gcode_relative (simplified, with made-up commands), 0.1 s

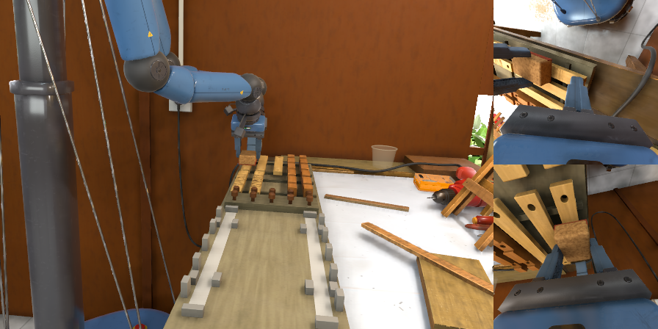R 420 124 81, 10 42 -90, -98 22 0, 50. L 444 227 65, -9 -44 -89, 19 87 -45, 0. Base. Camera 240 -1128 349, 14 96 -24, 99 -13 4

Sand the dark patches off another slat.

T1 G91 G1 X3.8 Y14.1 Z-0.1 A0.0 B0.0 C0.0 S39.7
